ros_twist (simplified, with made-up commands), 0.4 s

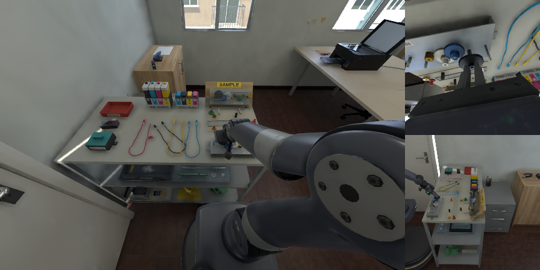R 428 54 86, 54 9 -84, -15 99 1, 12. Base. Head 0 50. Camera 17 153 594, 64 0 -77, 0 -100 0

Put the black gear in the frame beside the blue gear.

twist: {linear: {x: 0.000, y: 0.000, z: -0.018}, angular: {x: 0.00, y: 0.00, z: 0.00}}
gripper: {position: 0.000}
cmd_vel: {linear: {x: 0.000, y: 0.000}, angular: {z: 0.000}}
head: {pan: 0.00, tilt: 0.00}
